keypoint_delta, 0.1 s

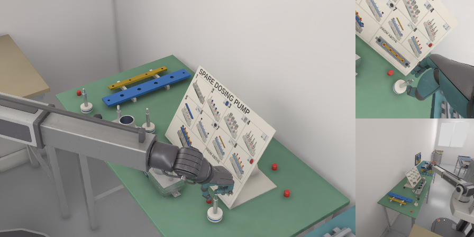R 102 1111 1027, 0 100 0, 82 0 57, 33, tips 15 24 122, 24 72 123, 7 71 123, -9 31 78, -18 32 70. Base. Camera 1220, -1 63 78, 100 1 0

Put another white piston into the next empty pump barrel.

R500516500503500503496500498t500501500i500499500m500499500r500500499l500500501 B500500500
